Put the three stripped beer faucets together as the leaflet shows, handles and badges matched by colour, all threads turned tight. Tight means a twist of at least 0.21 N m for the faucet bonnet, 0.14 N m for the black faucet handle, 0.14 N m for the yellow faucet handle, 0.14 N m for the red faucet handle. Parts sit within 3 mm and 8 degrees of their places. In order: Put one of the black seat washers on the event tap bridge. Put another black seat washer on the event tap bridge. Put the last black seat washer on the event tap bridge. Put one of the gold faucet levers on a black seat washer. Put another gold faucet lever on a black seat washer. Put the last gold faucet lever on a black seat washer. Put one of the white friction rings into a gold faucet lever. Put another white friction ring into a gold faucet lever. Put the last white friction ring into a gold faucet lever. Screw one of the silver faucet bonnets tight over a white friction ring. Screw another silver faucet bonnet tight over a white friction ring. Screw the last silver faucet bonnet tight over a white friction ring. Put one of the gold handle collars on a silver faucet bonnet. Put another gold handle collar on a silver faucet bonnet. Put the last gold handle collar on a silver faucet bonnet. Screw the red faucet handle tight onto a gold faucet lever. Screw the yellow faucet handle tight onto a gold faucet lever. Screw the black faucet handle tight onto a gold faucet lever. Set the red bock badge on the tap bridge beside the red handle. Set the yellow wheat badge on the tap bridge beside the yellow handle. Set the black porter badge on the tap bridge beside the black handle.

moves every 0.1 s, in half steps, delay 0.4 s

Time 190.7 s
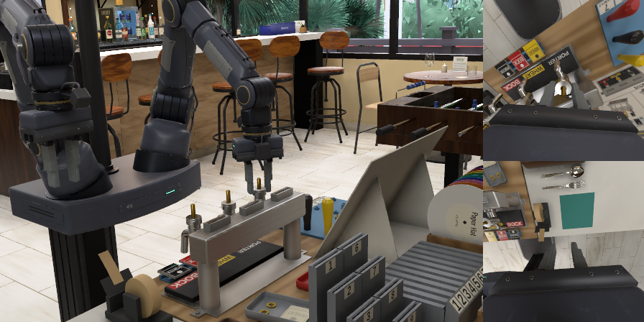C514 R424566493500600500437500423030e385485557 L509601579500600500596500528031e468493623

L499500501500616500500
L499500501500614500500
L499500501500618500500
L499500501499616501500
L497500503499618501500
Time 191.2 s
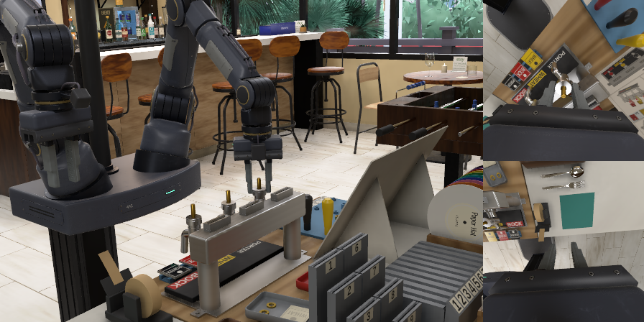C514 R424566493500600500437500423030e385485557 L509601579500600500600500492031e471493626

L497500503500614500500
L497500503500614500500
L497500503500614500500
L497500503501616501500
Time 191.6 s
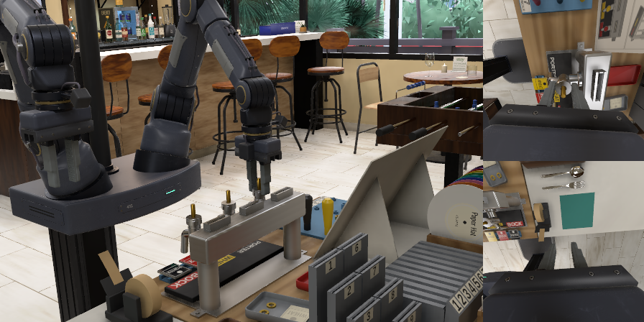C514 R424566493500600500437500423030e385485557 L510601578500600500549500413031e481493632

L497500503501616501500e542514521
L499500504501614501500
L499500504500616500500
L499500504500616500500
